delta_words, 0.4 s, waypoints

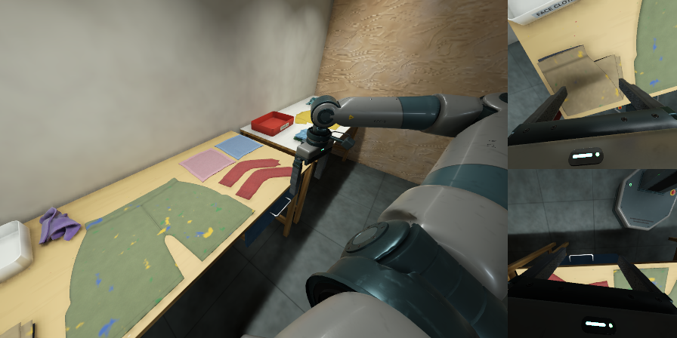R 190 416 453, 0 100 0, -79 0 -62, 128. L -651 439 -3, 0 100 0, 79 0 62, 128. Base. Head -38 38. Camera 1416, 0 62 79, 100 0 0

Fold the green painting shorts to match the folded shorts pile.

R left 1 up 1 tipaway 0 L left 1 down 1 near 1 B553596412 E501500
